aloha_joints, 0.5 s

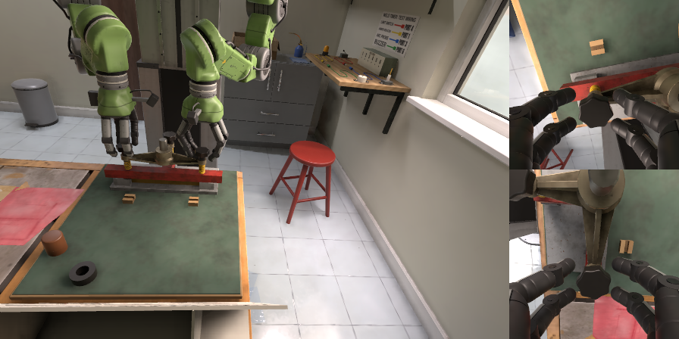R joints -30 -50 59 108 111 159 135, 274 -86 135, 0 0 -100, 100 9 0, 38, tips 19 -27 147, 18 27 146, -18 26 147, -18 -29 146. L joints -26 -61 70 102 122 145 -134, 273 105 134, 1 1 -100, -22 -98 -1, 39, tips 19 27 147, 18 -27 146, -18 -28 147, -18 27 147. Torso joints 713. Base. Camera 872 153 487, -82 13 -55, 7 99 12
[-0.457, -1.063, 1.226, 1.784, 2.124, 2.531, -2.345, 0.31, 0.019, 0.027, 0.147, 0.018, -0.027, 0.146, -0.018, -0.028, 0.147, -0.018, 0.027, 0.147, -0.522, -0.871, 1.034, 1.878, 1.931, 2.769, 2.362, 0.30, 0.019, -0.027, 0.147, 0.018, 0.027, 0.146, -0.018, 0.026, 0.147, -0.018, -0.029, 0.146, 0.713, 0.000, 0.000, 0.000]

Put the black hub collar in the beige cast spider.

[-0.410, -1.101, 1.348, 1.734, 2.079, 2.611, -2.415, 0.35, 0.019, 0.031, 0.147, 0.018, -0.030, 0.146, -0.018, -0.030, 0.147, -0.018, 0.031, 0.147, -0.509, -0.945, 1.195, 1.807, 1.873, 2.832, 2.278, 0.30, 0.019, -0.027, 0.147, 0.018, 0.027, 0.146, -0.018, 0.026, 0.147, -0.018, -0.027, 0.146, 0.713, 0.000, 0.000, 0.000]
